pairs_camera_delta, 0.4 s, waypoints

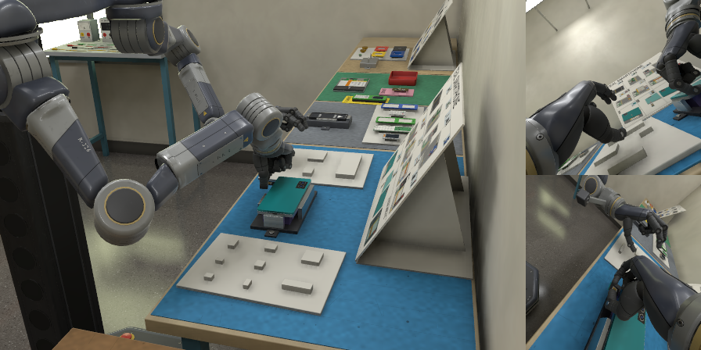R 10 21 1189, 5 88 47, 19 -47 86, 4, tips 18 33 107, 19 59 108, 7 45 64, -9 41 58, -21 40 53. L 78 -86 1300, 80 54 -28, -31 76 57, 61, tips 15 -9 124, 24 -85 125, 7 -85 125, -10 -40 66, -21 -39 59. Base. Camera 528, -4 -91 -40

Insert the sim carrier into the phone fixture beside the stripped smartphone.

R: position x=+3 y=+1 z=+0 rotation rx=-1.6 ry=+1.3 rz=-1.5 grip=-4 thumb thumb_x=+0 thumb_y=+2 thumb_z=-1 index index_x=+1 index_y=-4 index_z=-2 middle middle_x=+0 middle_y=+0 middle_z=+0 ring ring_x=+0 ring_y=+0 ring_z=+0 little little_x=+1 little_y=+0 little_z=+0 | L: position x=+0 y=+0 z=+0 grip=+1 thumb thumb_x=+0 thumb_y=+0 thumb_z=+0 index index_x=+0 index_y=+0 index_z=+0 middle middle_x=+0 middle_y=+0 middle_z=+0 ring ring_x=+0 ring_y=+0 ring_z=+0 little little_x=+0 little_y=+0 little_z=+0 | base forward=+0 left=+0 turn_left=+0.0
